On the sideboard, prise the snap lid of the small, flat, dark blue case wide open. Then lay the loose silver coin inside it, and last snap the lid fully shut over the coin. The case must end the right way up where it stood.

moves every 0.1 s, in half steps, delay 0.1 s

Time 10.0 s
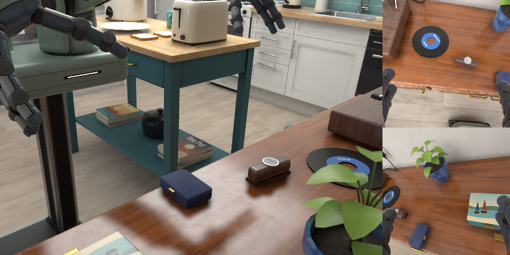C524 R471533349576562480453532418126t500425646i512574647m488574647e410502381 L541530452538581456431494428126t500575645i512426647m488426647e495491484

R500498500 L500498500
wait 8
R501502502t500501500i500499500m500499500 L499502496501500502500t500499500i500501500m500501500
R514520517506506498500t500512500i500488500m500488500 L504516475508504504500t500488500i500512500m500512500
R531540537515512497500 L509536450514506510500i500512500m500512500
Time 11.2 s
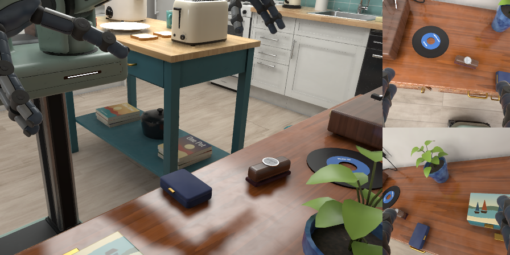C524 R471533349576562480453532418126t500425646i512573647m488573647e410502381 L541531452538581456431494428126t500575645i512426647m488426647e496491484

R551562555523516494500t500511499i500489499m500489499 L515554424523510515500t500489500i500511500m500511500
R564572563527520493500t500507499i500490499m500490499 L516566408528512519500t500492499i500511499m500511499
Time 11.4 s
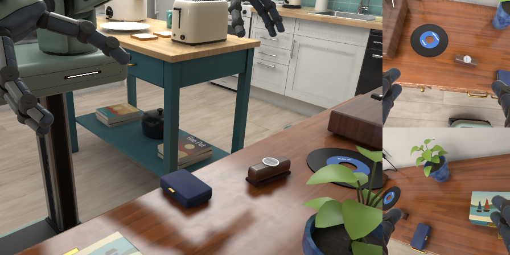C524 R473535352576562479451534420112t500434646i512564647m488564647e411504382 L541533449536584458430495429114t500566646i512435647m488435647e497492481

R571580565527522493500t500506500i500489500m500489500 L517572400529514521500t500494500i500511500m500511500
R572582567529522492500t500506500i500488500m500488500 L518576397529514521500t500494500i500511500m500511500
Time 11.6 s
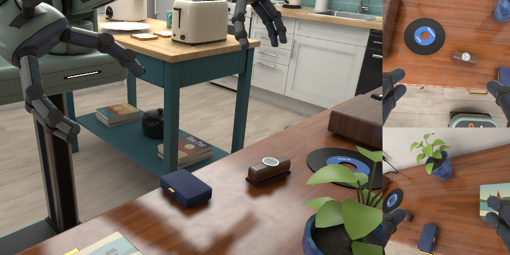C524 R478541356576562480447541425103t500439645i512559647m488559647e415509386 L542538442530588464428496431104t500561646i512440647m488440647e502493472

R566588566529522492500t500506500i500488500m500488500 L517580400529514521500t500494500i500512499m500512499
R561592565529522492500t500507500i500488500m500488500 L515584404531514520500t500493500i500512496m500512496
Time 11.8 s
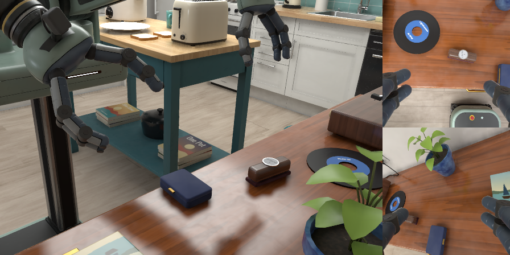C524 R484548362576562480444547432092t500442646i512552647m488552647e419514391 L544544434523593470425498434093t500558646i512448647m488448647e508495462

R552600563527522493500t500508500i500488500m500488500 L515590411529514521500t500492500i500512491m500512491
R544604562527520493500t500509500i500495500m500495500 L513596418528514519500t500492500i500514485m500514485
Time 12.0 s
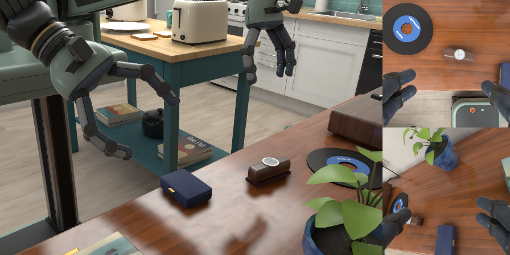C524 R491557368576561480440556442079t500447646i512543647m488543647e425523396 L545553424515597480422499437079t500553646i512457644m488457644e516501446

R534608559525520494500t500509500i500495500m500495500 L512602428525514519500t500491497i500511488m500511488
R525608553525518494500t500509500i500497500m500497500 L510602434524512517500t500491493i500503493m500503493
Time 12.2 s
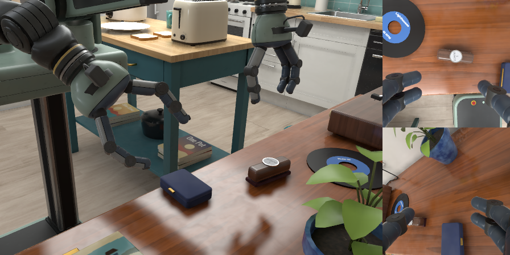C524 R494564372576561480439560448071t500451646i512539647m488539647e426526398 L546559419511598485420500439069t500549646i512464638m488464638e519504441

R517596544521516495500t500509500 L509592450522510514500t500491490i500502497m500502497
R511576534517512496500t500502500i500495500m500495500 L505574462517508510500t500488486i500501499m500501499
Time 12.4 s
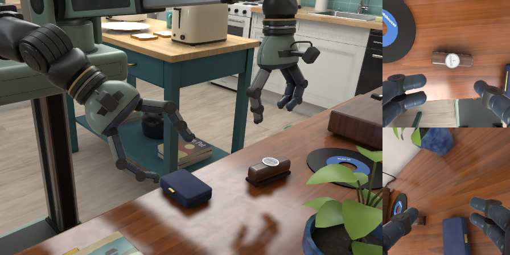C524 R496573377576561480437564456064t500456646i512538647m488538647e428533402 L547568414505600492418500443057t500543643i512469632m488469632e523510432

R506546523510508497500t500511498i500489498m500489498 L502546479t500487494i500503498m500503498
R503522510t500504500i500497500m500497500 Lt500501500i500501500m500501500
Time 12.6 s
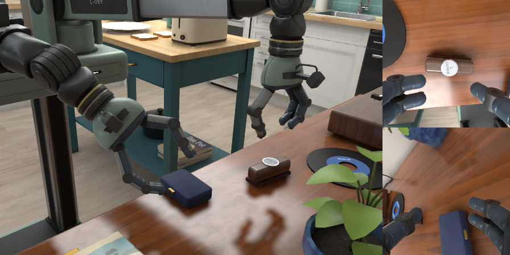C524 R497580380577561481437567462058t500461646i512536647m488536647e429539404 L547575410501600498417500445051t500537636i512469631m488469631e526516426

Rt500502500i500502500m500502500 L500506497501500502500t500501498
Ri500506501m500506501 Lt500501496
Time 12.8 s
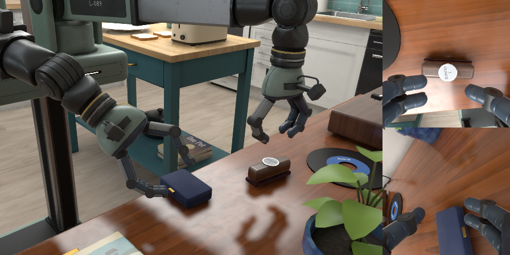C524 R498583381577561481436568465047t500465645i512530646m488530646e429541405 L547578409500600500416500445043t500531633i512471630m488471630e527518424

Lt500497495
Lt500494499i500506499m500506499
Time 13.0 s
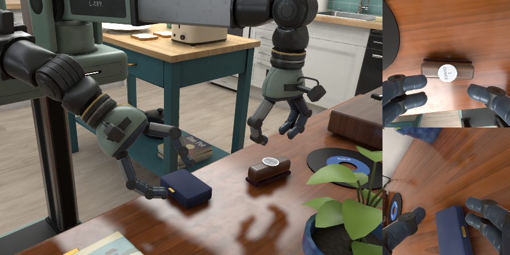C524 R498583381577561481436568465053t500464645i512535646m488535646e430541405 L547578409500600500416500445046t500533630i512470631m488470631e527518424

Lt500498500i500501500m500501500
hold
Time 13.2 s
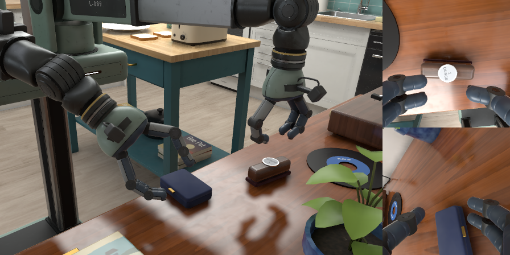C524 R498583381577561481436568465055t500463645i512536647m488536647e430541405 L547578409500600500416500445043t500531629i512471631m488471631e527518424

R500496500 L500496500i500497500m500497500
hold
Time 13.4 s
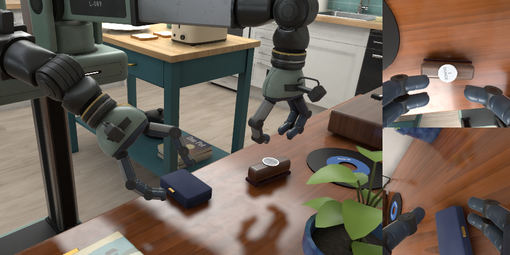C524 R498583381577561481436568465055t500463645i512536647m488536647e430541405 L547578409500600500416500445040t500530630i512472630m488472630e527518424

Li500499500m500499500
hold
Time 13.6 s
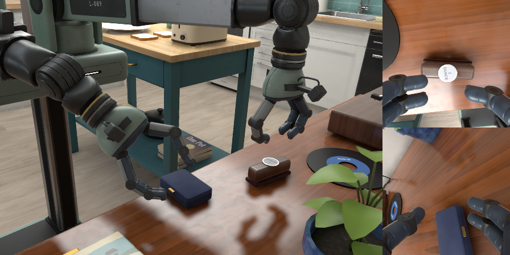C524 R498583381577561481436568465055t500463645i512536647m488536647e430541405 L547578409500600500416500445042t500530630i512471630m488471630e527518424

hold
R502512516 L497510500
R506526533500498500500 L497524500
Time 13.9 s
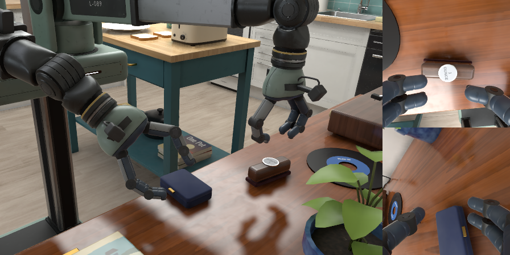C524 R498583381577561481436568465055t500463645i512536647m488536647e430541405 L547578409500600500416500445043t500530630i512471630m488471630e527518424

R508534539 L494538499
R508532531 L496542501
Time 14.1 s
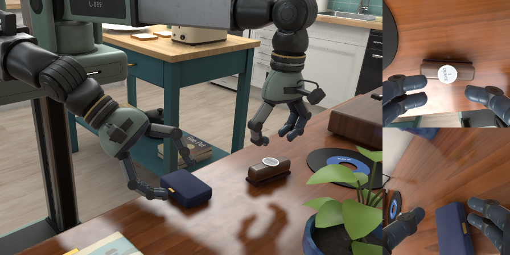C524 R499586384577561481436568464055t500463645i512536647m488536647e430542407 L547580409500600500416500445043t500530630i512471630m488471630e527519424

R508520519 L496540501
R509510513 L497536500
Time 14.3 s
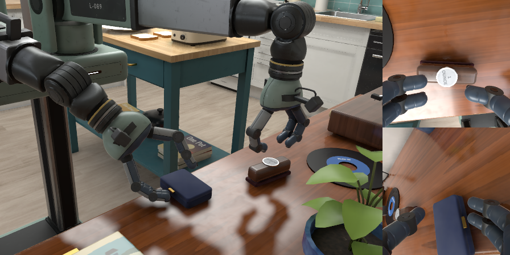C524 R499588387577561481436568464055t500463645i512536647m488536647e430545409 L547584409500600500416500445043t500530630i512471630m488471630e527522424

R507496507 L499528498
R505486504 L499524498
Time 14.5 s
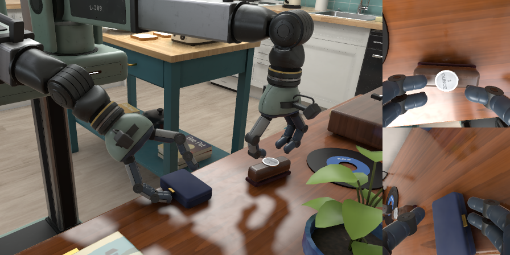C524 R500589388577561481436568464055t500463645i512536647m488536647e431546410 L547587409500600500416500445043t500530630i512471630m488471630e527525424

R505474504 L500518500
R507464507 L500516500
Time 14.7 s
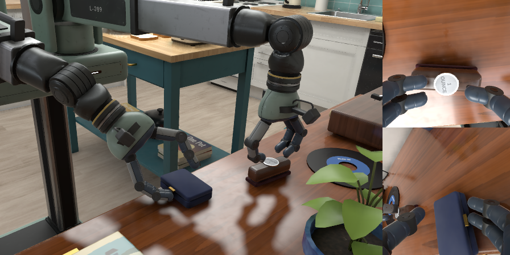C524 R500588388577561481436568464055t500463645i512536647m488536647e432545410 L547589409500600500416500445043t500530630i512471630m488471630e527527424

R513456511 L500512500
R518454514m500499500 L498510501
